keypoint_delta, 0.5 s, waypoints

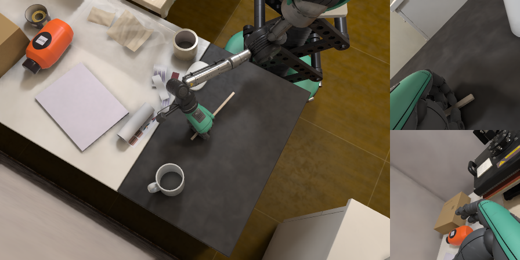R -117 804 899, -55 6 -83, -83 9 55, 96, tips 15 -12 123, 21 106 124, 4 106 125, -13 107 122, -28 104 102. L 31 1148 365, 1 100 -2, -76 1 65, 0, tips 17 -35 106, 19 -56 107, 7 -43 74, -10 -41 66, -21 -39 59. Camera 1143, 1 95 31, 100 -1 0

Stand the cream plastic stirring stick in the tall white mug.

R499500500 L500489500497500503504500497t502483490i503516490m500500495r500500495l501499495
